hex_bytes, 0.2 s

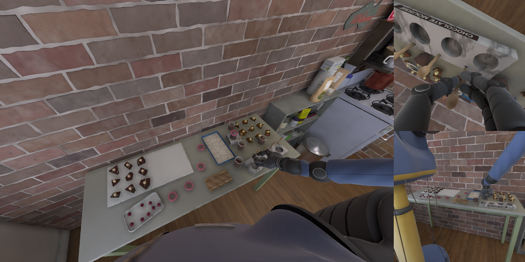R 399 796 470, -22 73 65, -73 33 -60, 1, tips 0 -12 176, 15 10 177, -15 11 178. Base. Camera 883, 0 76 65, 100 1 0

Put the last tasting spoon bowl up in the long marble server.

82881882E800800800FFF800800800800800800800800800800800800
